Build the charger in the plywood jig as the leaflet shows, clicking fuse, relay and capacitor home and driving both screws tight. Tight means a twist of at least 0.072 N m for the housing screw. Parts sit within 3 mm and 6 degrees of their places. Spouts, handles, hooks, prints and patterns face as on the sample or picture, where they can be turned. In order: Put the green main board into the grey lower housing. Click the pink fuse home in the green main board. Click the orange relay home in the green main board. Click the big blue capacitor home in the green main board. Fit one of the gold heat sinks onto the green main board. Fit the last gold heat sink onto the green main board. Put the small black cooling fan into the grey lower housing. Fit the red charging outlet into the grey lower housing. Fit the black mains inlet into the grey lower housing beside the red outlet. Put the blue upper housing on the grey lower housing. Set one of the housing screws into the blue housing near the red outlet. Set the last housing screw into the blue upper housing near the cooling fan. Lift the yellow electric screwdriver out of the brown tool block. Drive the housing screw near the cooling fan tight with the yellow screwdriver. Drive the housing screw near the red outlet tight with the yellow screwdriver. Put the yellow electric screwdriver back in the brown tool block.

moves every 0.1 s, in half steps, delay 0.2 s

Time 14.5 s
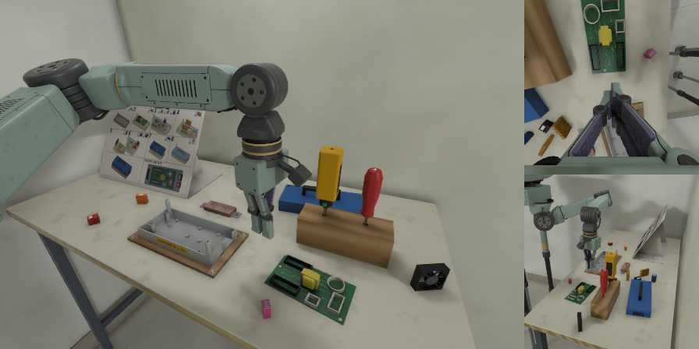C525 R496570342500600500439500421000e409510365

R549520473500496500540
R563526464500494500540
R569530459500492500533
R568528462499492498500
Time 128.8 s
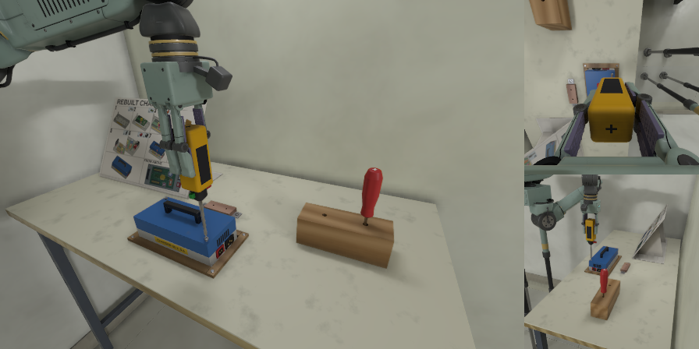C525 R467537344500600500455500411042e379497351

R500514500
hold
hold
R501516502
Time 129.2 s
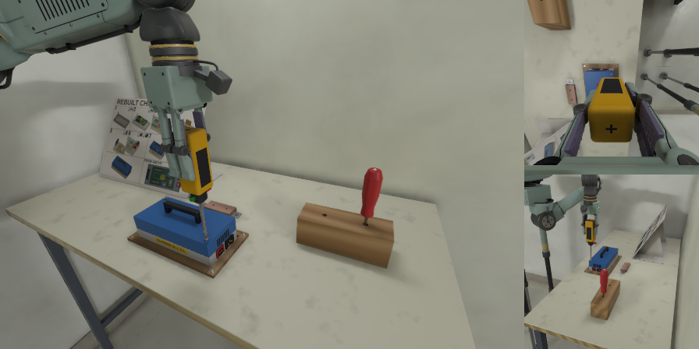C525 R467537344500600500455500411042e379497351

hold
hold
hold
hold
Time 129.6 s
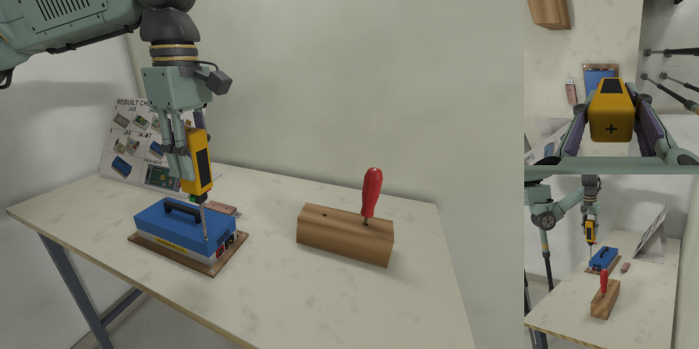C525 R467538344500600500455500411042e379497351

R499516503
hold
R501516502
R500516500
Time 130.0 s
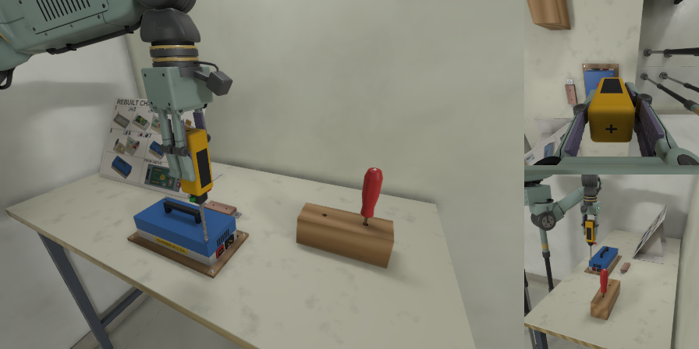C525 R467538344500600500455500411042e379497351

hold
hold
R501516502
hold
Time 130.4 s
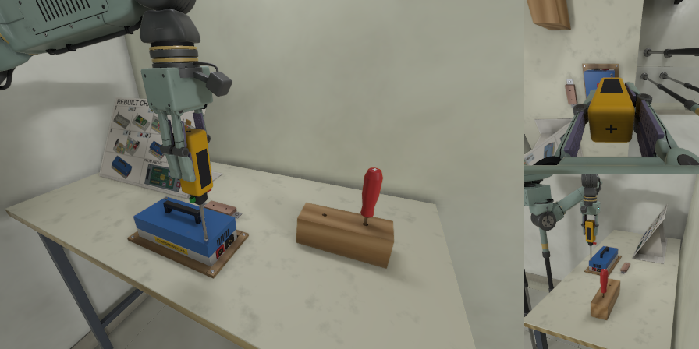C525 R467538344500600500455500411042e379497351

hold
hold
hold
hold
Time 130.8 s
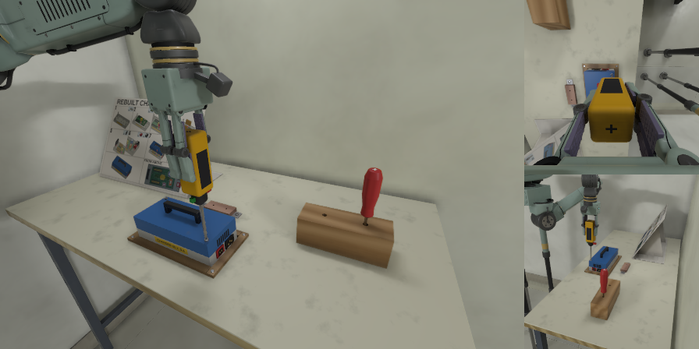C525 R467538344500600500455500411042e379497351

hold
hold
hold
hold
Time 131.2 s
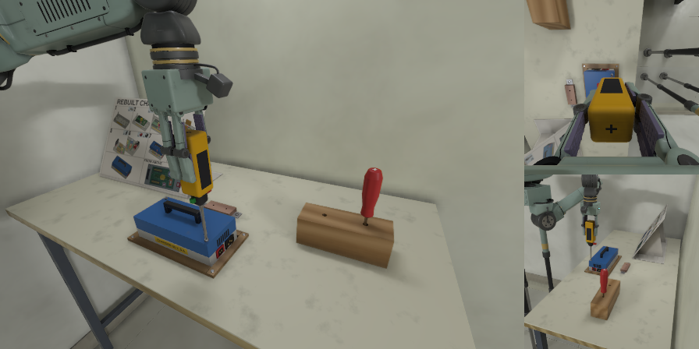C525 R467538344500600500455500411042e379497351

hold
hold
hold
hold
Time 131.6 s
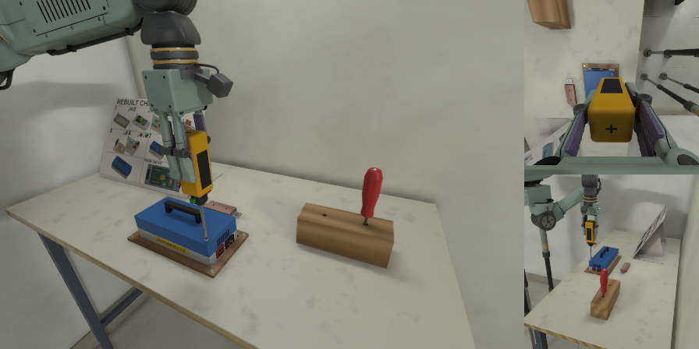C525 R467538344500600500456500410042e379497351

hold
hold
R499510503500500500500
R499506503500496500500
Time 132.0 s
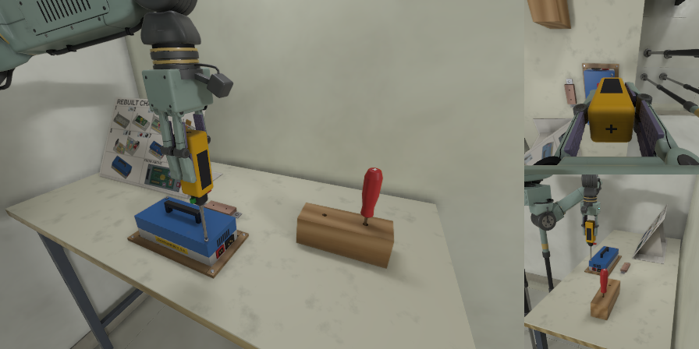C525 R467538344500600500456500410042e379497351

R500504500500494500500
R500500500500492500500
R500494500
R500488500
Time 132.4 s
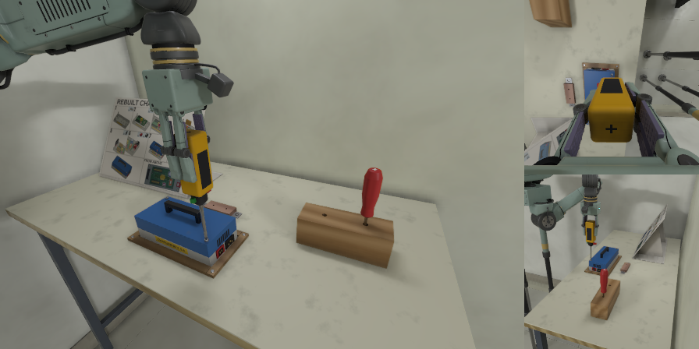C525 R467538344500600500459500409042e379497351

R503476501
R507466501
R530460508
R556462516e563486521
